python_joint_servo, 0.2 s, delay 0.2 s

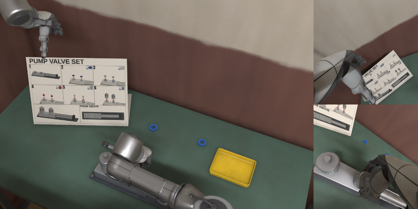R joints 34 86 -51 142 54 -79 92, 461 -351 111, -27 11 -96, 88 -36 -29, 52, tips 13 15 134, 26 84 135, 7 84 135, -11 43 71. L joints 113 33 -69 62 -101 88 -127, 695 -45 480, 0 0 -100, -100 0 0, 104, tips 9 10 133, 25 -112 135, 6 -113 135, -11 -113 131. Torso joints 730. Camera -149 -529 1227, 64 10 -76, 15 -99 -1
right.servo_j([0.597, 1.500, -0.890, 2.478, 0.946, -1.379, 1.599])
right.gripper.move(0.052)
right.move_thumb(0.013, 0.015, 0.134)
right.move_index(0.026, 0.084, 0.135)
right.move_middle(0.007, 0.084, 0.135)
right.move_ring(-0.011, 0.043, 0.071)
left.servo_j([1.965, 0.576, -1.199, 1.080, -1.769, 1.535, -2.219])
left.gripper.move(0.104)
left.move_thumb(0.009, 0.010, 0.133)
left.move_index(0.025, -0.112, 0.135)
left.move_middle(0.006, -0.113, 0.135)
left.move_ring(-0.011, -0.113, 0.131)
torso.move(0.730)

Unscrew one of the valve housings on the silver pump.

right.servo_j([0.596, 1.502, -0.890, 2.477, 0.946, -1.370, 1.581])
right.gripper.move(0.033)
right.move_thumb(0.018, 0.062, 0.119)
right.move_index(0.024, 0.061, 0.130)
right.move_middle(0.006, 0.062, 0.128)
right.move_ring(-0.011, 0.044, 0.067)
left.servo_j([1.964, 0.576, -1.199, 1.078, -1.769, 1.535, -2.220])
